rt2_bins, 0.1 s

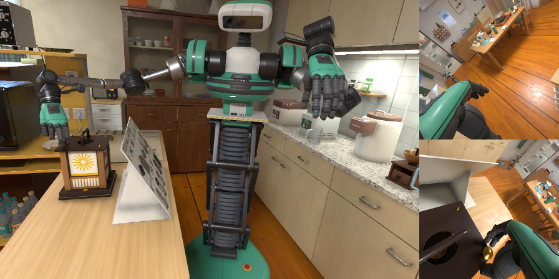R 408 -621 1064, -10 -13 -99, 70 69 -16, 36, tips 15 21 124, 24 72 125, 7 72 125, -10 40 65, -21 39 59. L 535 167 1268, 0 0 -100, -100 0 0, 96, tips 15 12 123, 21 -106 124, 4 -106 125, -13 -107 122, -28 -104 102. Base. Camera 1145 -35 1367, -95 -8 -32, -10 99 6

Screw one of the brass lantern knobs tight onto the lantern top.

0 128 128 129 127 129 151 161 128 128 128 128 128 128 128 128 128 128 128 128 128 128 128 128 128 128 128 128 128 0 128 128 128 128 128 128 128 128 128 128 128 128 128 128 128 128 128 128
